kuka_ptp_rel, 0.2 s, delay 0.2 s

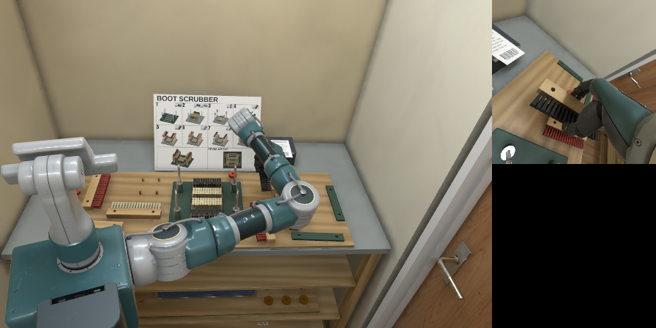R joints 74 85 -65 96 54 -115 106, 402 -574 181, -2 1 -100, -29 -96 0, 55, tips 15 11 124, 24 81 126, 7 81 125, -10 43 56, -22 41 51. Torso joints 679. Base. Camera -437 -106 996, 70 -32 -64, -36 -93 7

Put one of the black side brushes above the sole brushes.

PTP_REL {A1 10.00, A2 -0.33, A3 -10.37, A4 0.88, A5 1.38, A6 -0.20, A7 1.34}
GRIP(39.7)
SET_thumb({thumb_x 0.0, thumb_y -1.1, thumb_z 1.0})
